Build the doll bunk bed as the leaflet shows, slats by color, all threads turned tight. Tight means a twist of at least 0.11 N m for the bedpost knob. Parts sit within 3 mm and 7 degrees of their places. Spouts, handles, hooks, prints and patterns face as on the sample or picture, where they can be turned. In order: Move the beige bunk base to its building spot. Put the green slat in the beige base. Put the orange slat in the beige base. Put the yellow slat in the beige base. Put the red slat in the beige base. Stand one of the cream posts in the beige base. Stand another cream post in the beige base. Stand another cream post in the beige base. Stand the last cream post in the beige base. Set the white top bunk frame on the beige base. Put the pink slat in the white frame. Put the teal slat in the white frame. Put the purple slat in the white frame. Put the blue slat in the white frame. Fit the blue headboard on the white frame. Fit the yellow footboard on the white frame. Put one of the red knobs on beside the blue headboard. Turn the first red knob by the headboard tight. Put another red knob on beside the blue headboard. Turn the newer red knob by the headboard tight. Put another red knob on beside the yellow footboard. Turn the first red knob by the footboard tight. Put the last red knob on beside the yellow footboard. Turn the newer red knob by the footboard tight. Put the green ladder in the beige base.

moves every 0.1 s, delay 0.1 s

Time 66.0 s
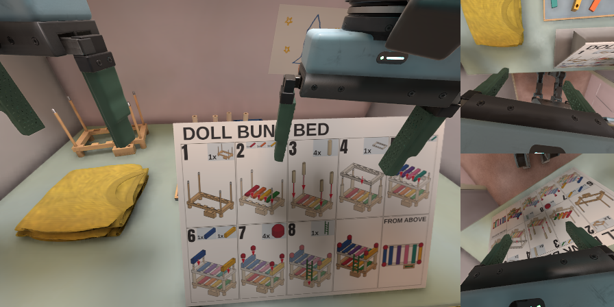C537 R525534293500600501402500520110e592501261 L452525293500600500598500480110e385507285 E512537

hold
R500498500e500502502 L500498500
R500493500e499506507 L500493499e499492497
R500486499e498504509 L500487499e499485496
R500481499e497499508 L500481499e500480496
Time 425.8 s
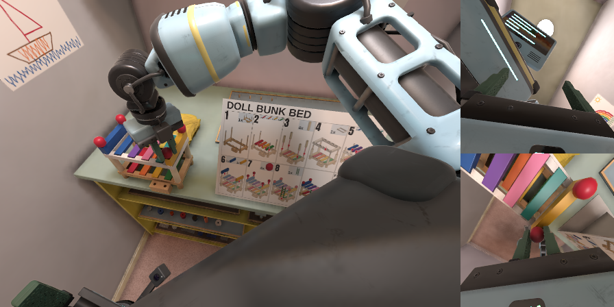C549 R453593330499600501585500553026e526514328 L459556247518402509407486534110e454620166 E470550

R500501501500553500500
R500501501500554500500e495488493
R500501501500554500500
R500501501500553499500
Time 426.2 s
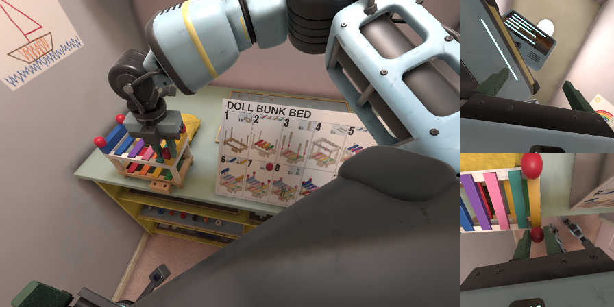C549 R453593330499600500597501476026e524509325 L459555247518402509407486534110e455620166 E470550

R500501501500553499500
R500501500500552500500
R501502500501545500500
R501502500500534499500
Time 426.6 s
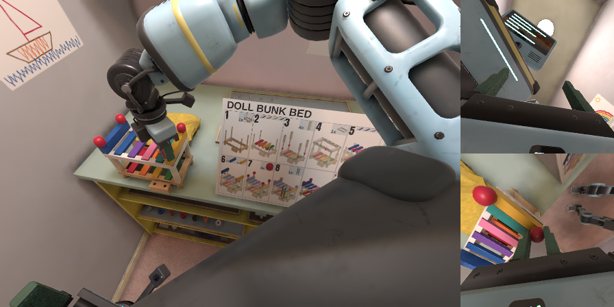C549 R453592330499600501553501415026e522504322 L460555247518402509407486534110e455620166 E470550

R501501500500519499500
R501501500500507500500
hold
hold
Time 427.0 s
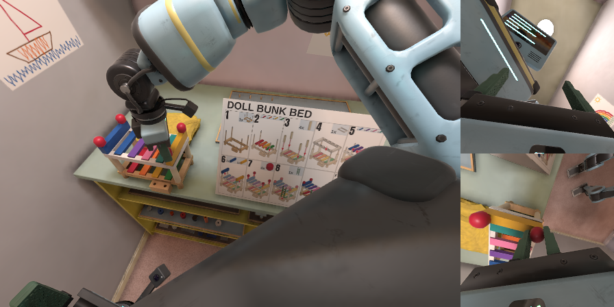C549 R453592330499600501531501405026e521503321 L460555247518402509407486534110e455620166 E470550

R500500500500500500500
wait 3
R500500500500500500510
hold
hold
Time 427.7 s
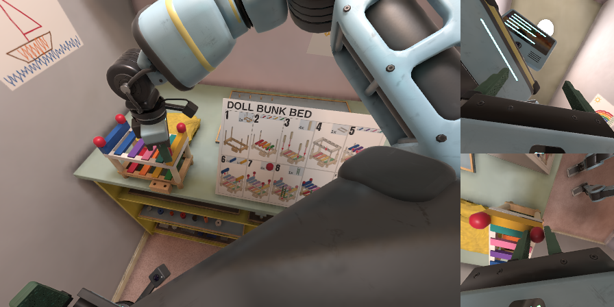C549 R453592330499600501530501405036e521503321 L460555247518402509407486534110e455620166 E470550

hold
R500500500500498500500
R500500500500485500500
R500501500500469500500
R500501500500455500500
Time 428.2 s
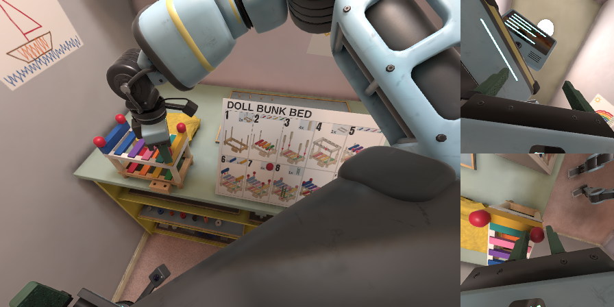C549 R453593330499600501545501411036e522505322 L460555247518402509407486534110e455620166 E470550

R501501501500447500500
R500500501500443500500
R500500500500442500500
R500500499500441500500e504510506
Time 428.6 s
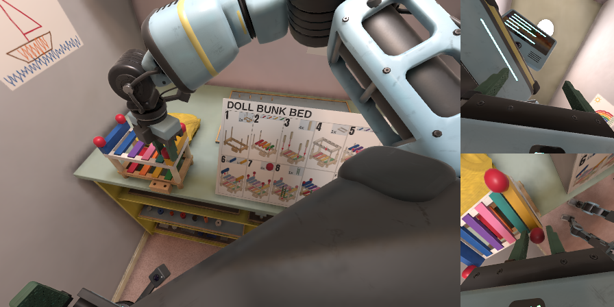C549 R453593330499600501595501469036e525510326 L460555247518402509407486534110e455620166 E470550

R500500500500441500500
R500500500500441501500
R500500500500442500500
R500500500500442500500e503508504
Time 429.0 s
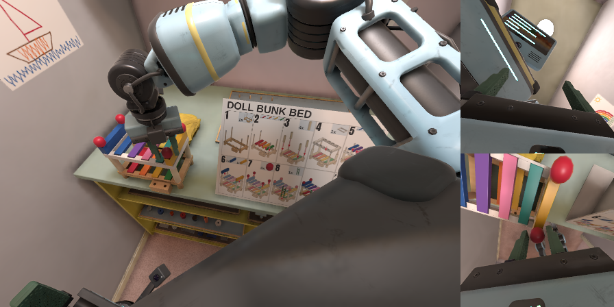C549 R453593330499600501585500553036e527515329 L459555247518402509407486534110e455620166 E470550

R500500500500441500500
R500500500500441500500
R500499500500441501500
R500500500500442500500e503508503
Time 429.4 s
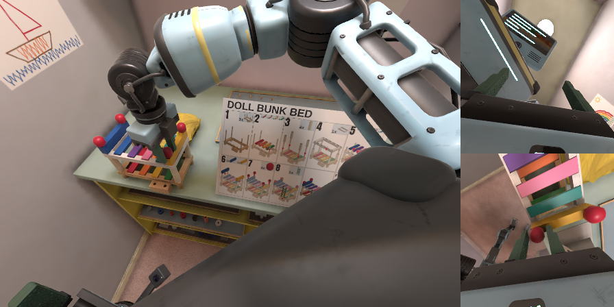C549 R453592330500600501515499599036e528519330 L460555247518402509407486534110e455620166 E470550

R500500501500442500500
R499500500500441500500
R500501500500441500500e501506502
R500500500500442500500
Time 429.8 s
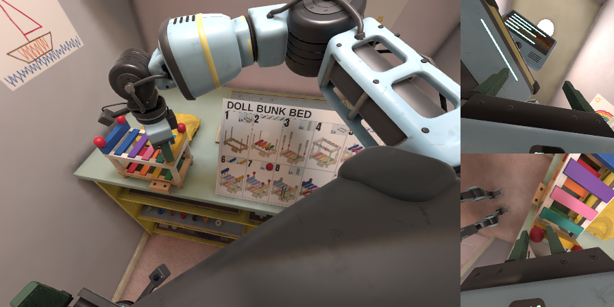C549 R453593330500600501434499575036e528523331 L459555247518402509407486534110e455620166 E470550

R500500500500442500500
R500500500500449500500
R500500500500459500500
R500500500500472500500e500500500
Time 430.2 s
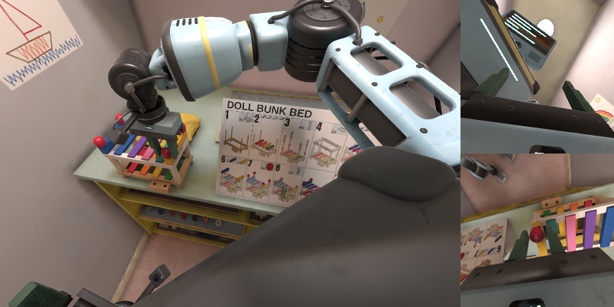C549 R453593330500600501400500506036e529525332 L460555247518402509407486534110e455620166 E470550

R500500500500484500464
R500500500500493500500
hold
hold
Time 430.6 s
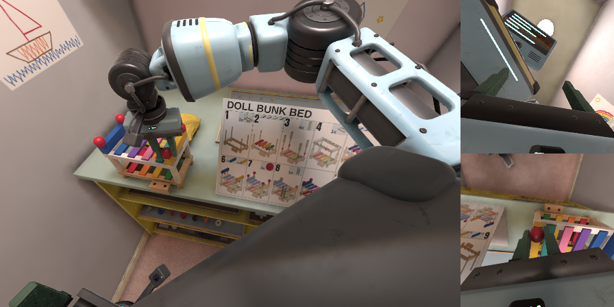C549 R453593330500600501401500484026e529525332 L460555247518402509407486534110e455620166 E470550

hold
hold
R500501500500516500500
R500501500500533500500
R500501500500544500500
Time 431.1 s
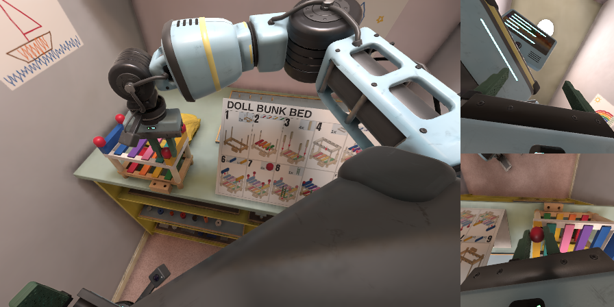C549 R453593330500600501400500508026e529525332 L460555247518402509407486534110e455620166 E470550

R500501500500550500500
R500501500500554500500e499493498
R500501500500555500500
R500501500500554500500
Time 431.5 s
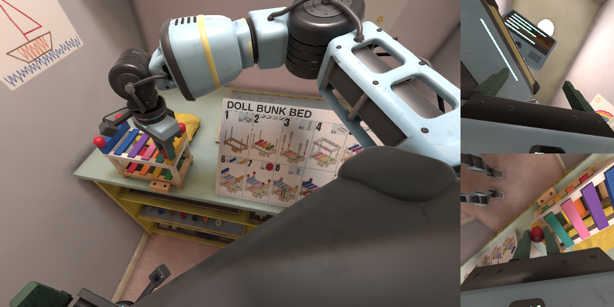C549 R453593330500600501434499575026e528522331 L459555247518402509407486534110e455620166 E470550

R500501500500554500500e497491497
R500501500500554500500
R500501500500554500500
R500501500500554500500
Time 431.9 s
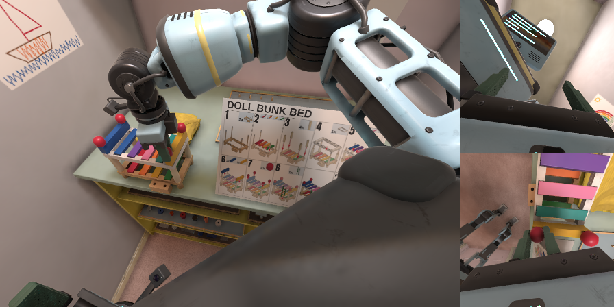C549 R453592330499600501508499600026e528519330 L460555247518402509407486534110e455620166 E470550

R500501500500555500500
R500501501500555500500e497490496
R500501501500554500500
R500501501500554500500
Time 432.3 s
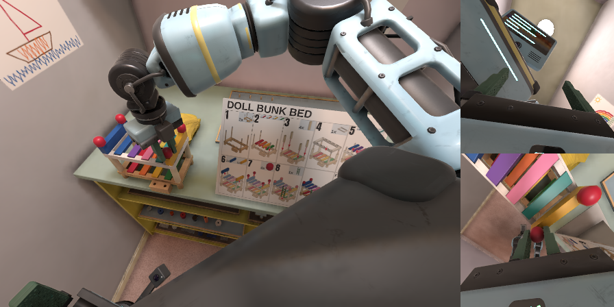C549 R453593330499600501578500563026e527515329 L460555247518402509407486534110e455620166 E470550

R500501501500554500500
R500501501500555500500
R500502501500555500500e494488493
R500502501500554500500
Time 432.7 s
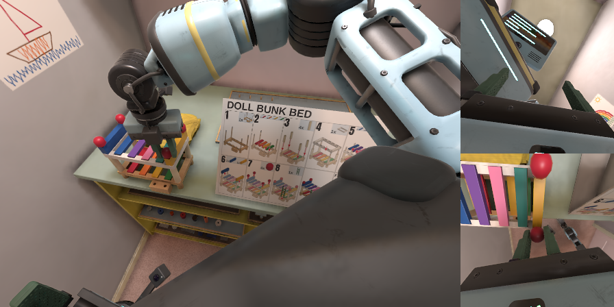C549 R453593330499600501599501487026e525511326 L459555247518402509407486534110e455620166 E470550

R500502501500554500500
R500502501500554500500
R501502500500553499500
R501502500500545499500
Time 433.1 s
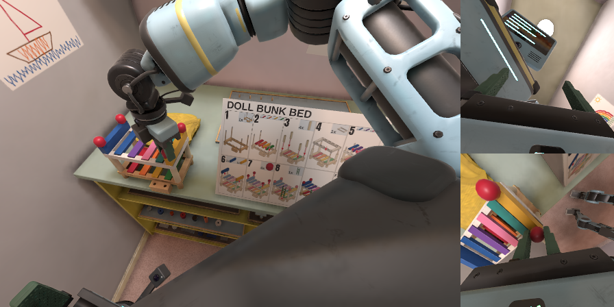C549 R453593330499600501560501420026e523506323 L459555247518402509407486534110e455620166 E470550

R501502500500535500500
R501502500500520500500
hold
hold
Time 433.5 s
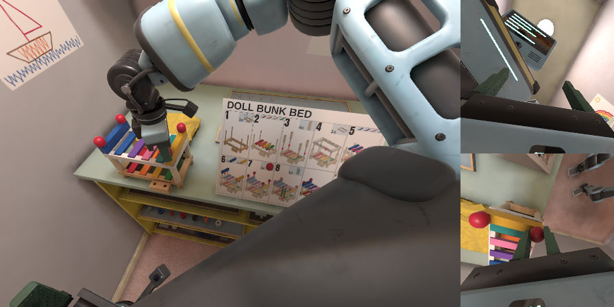C549 R453593330499600501531501405026e522504322 L460555247518402509407486534110e455620166 E470550

R500500500500500500500
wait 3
R500500500500500500510
hold
hold
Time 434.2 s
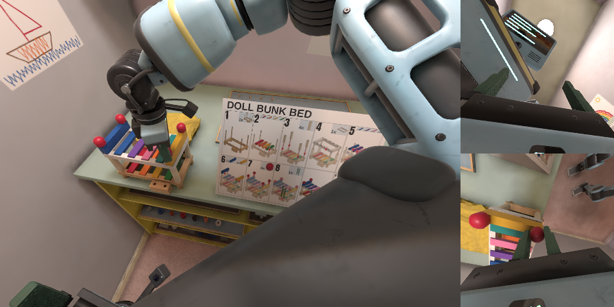C549 R453593330499600501530501405036e522504321 L460555247518402509407486534110e455620166 E470550

R500500500
R500500500500498500500
R500501500500487500500
R501501500500472499500
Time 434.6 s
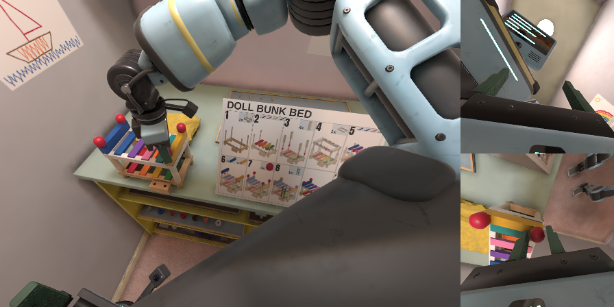C549 R453593330499600501534501406036e522505322 L460555247518402509407486534110e455620166 E470550

R501501500500458499500
R500500500500450500500
R500501500500446500500
R500500500500445500500
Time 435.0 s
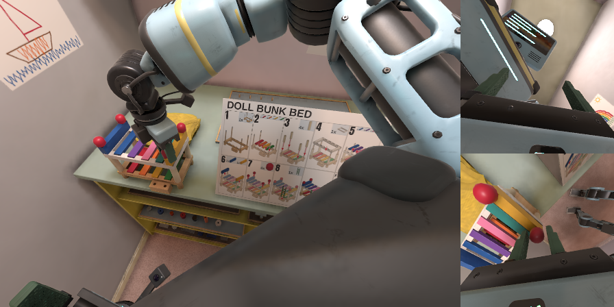C549 R453593330500600501583501444036e524509325 L460555247518402509407486534110e455620166 E470550

R500500500500445500500
R500500501500446500500e503509505
R500500500500446500500
R499500500500445500500
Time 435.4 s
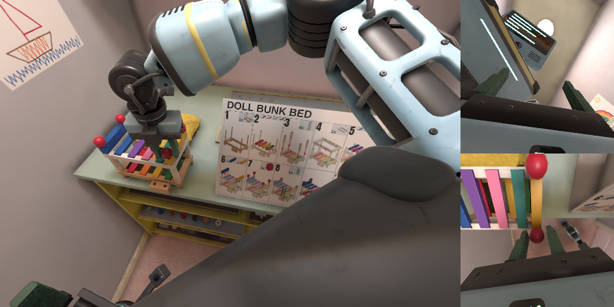C549 R453593330500600501597500522036e526514328 L459555247518402509407486534110e454620166 E470550

R500501500500445500500
R500500500500445500500
R500500500500445500500e502507503
R500500500500446500500
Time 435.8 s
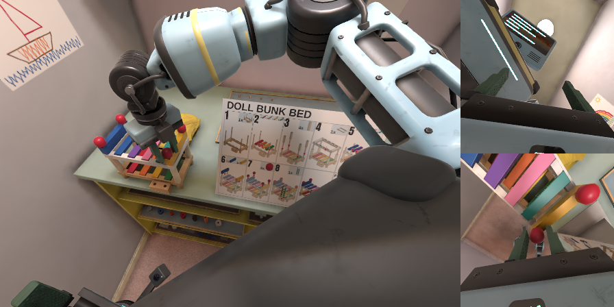C549 R453593330500600501550499586036e527519330 L459555247518402509407486534110e454620166 E470550

R500499500500446500500
R500499500500445500500
R500501501500445500500e501506502
R500500500500445500500
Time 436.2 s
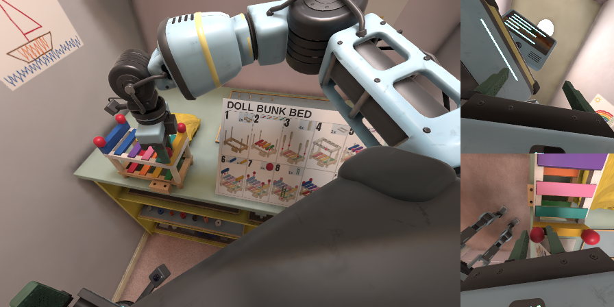C549 R453593330499600501472499596036e528521331 L459555247518402509407486534110e455620166 E470550

R500500499500445500500
R500500500500445500500
R500500500500446500500e500504501
R500500500500446500500
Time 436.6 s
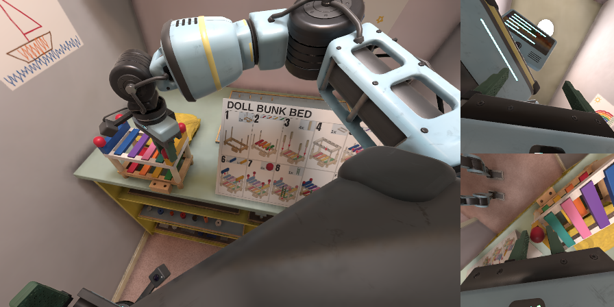C549 R453593330499600501411499545036e529524332 L460555247518402509407486534110e455620166 E470550

R500500500500452500500
R500501500500462500500
R500500501500475500500
R500500500500485500464
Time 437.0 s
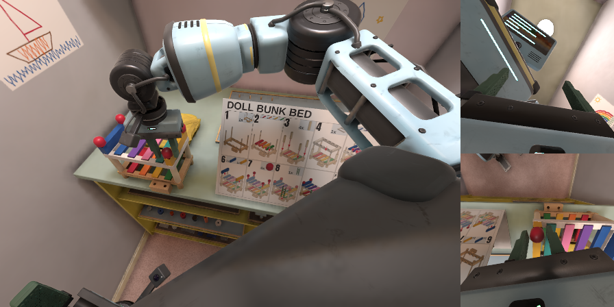C549 R453593330499600501401499483036e529526332 L459555247518402509407486534110e455620166 E470550

R500500500500493500500
hold
R500500500
hold
